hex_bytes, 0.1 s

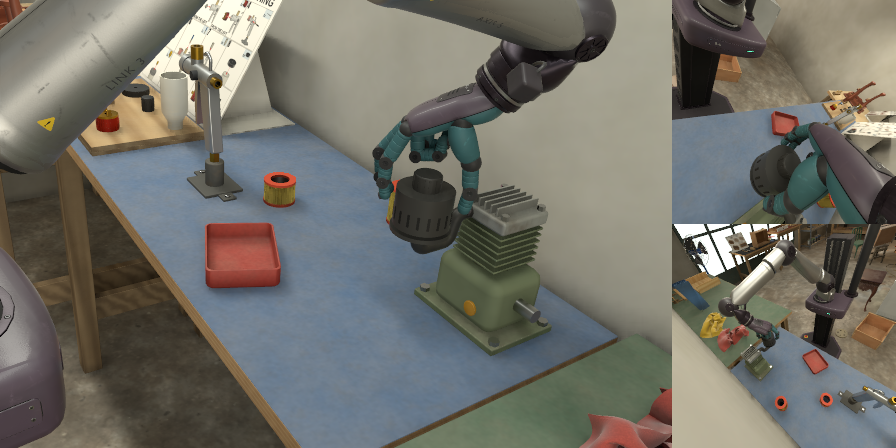R 129 336 701, 0 100 0, -94 0 34, 76, tips 15 1 124, 23 92 125, 6 93 125, -10 41 61, -22 39 56. Camera 507, 4 48 88, 100 -8 0

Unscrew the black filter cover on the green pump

80080080080080090536A8008008008008008008008008008008008008017FC80F
